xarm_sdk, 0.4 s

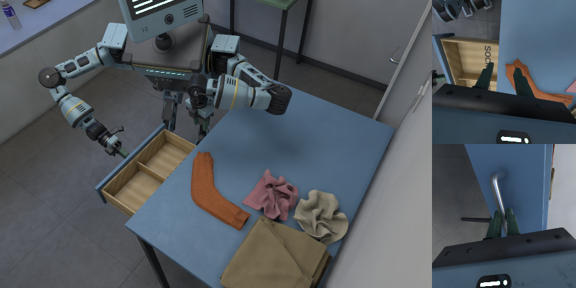R 444 -140 702, 34 86 -38, 15 35 92, 12. L 372 201 930, 1 0 -100, 50 87 0, 42. Base. Camera 1282 486 1962, -62 -15 -77, -21 98 -3
right.set_servo_cartesian([444.2, -140.2, 702.5, 112.4, -0.3, 158.2])
right.set_gripper_position(91)
left.set_servo_cartesian([371.6, 200.8, 930.0, 180.0, 0.4, 149.9])
left.set_gripper_position(328)
base.move(0.0, 0.0, 0.0)

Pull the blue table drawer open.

right.set_servo_cartesian([438.8, -153.5, 701.5, 112.7, -0.7, 157.9])
right.set_gripper_position(1)
left.set_servo_cartesian([371.4, 200.3, 930.2, 179.9, 0.4, 149.9])
base.move(0.1, -0.2, 0.0)
